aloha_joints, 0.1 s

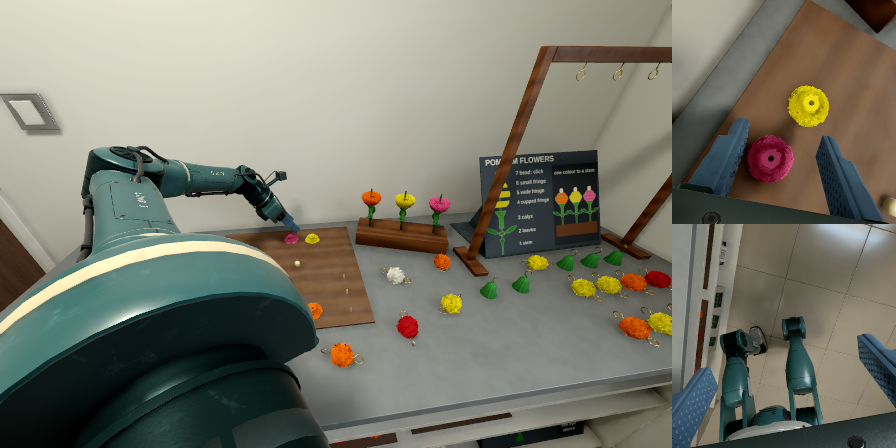R joints 144 35 -112 97 -47 97 -123, 388 -151 374, 0 0 -100, 0 -100 0, 110. L joints 46 100 -76 65 -34 47 -67, 358 704 71, 58 -9 -81, -16 -99 0, 53. Torso joints 348. Base. Head 55 32. Camera 81 73 497, 49 69 -54, 82 -58 0
[0.811, 1.745, -1.326, 1.140, -0.599, 0.819, -1.171, 0.49, 2.505, 0.607, -1.948, 1.698, -0.814, 1.694, -2.152, 1.00, 0.348, 0.000, 0.000, 0.000, 0.955, 0.565]

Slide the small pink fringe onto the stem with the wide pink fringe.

[0.812, 1.740, -1.364, 1.121, -0.553, 0.814, -1.220, 0.49, 2.506, 0.607, -1.948, 1.698, -0.814, 1.694, -2.152, 1.00, 0.348, 0.000, 0.000, 0.000, 0.954, 0.565]
